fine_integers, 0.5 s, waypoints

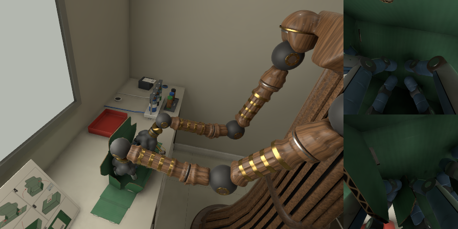R 716 -82 23, 48 15 -86, 78 37 50, 2, tips 0 -11 177, 12 6 177, -2 11 178, -14 -8 177. L 709 23 28, -1 -40 -92, -66 69 -30, 28, tips 0 24 179, 24 0 179, 0 -23 179, -26 -2 180. Base. Camera 501 673 846, 4 -83 -56, -98 -13 12
71633,-8171,2289,14881,23072,5699,215,0,-1070,17655,1185,644,17697,-249,1105,17802,-1389,-785,17698,70888,2322,2820,10313,-27462,5702,2779,0,2390,17864,2372,8,17908,-23,-2349,17893,-2603,-180,17993,0,0,0

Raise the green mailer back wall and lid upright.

71920,-7856,1087,14759,23225,5828,0,0,-574,17347,-18,14,17029,47,-295,16960,30,90,16959,69968,1855,4192,10206,-27332,5678,3994,0,3586,18365,2382,9,17905,-23,-2335,17901,-3851,272,18494,7,17,4
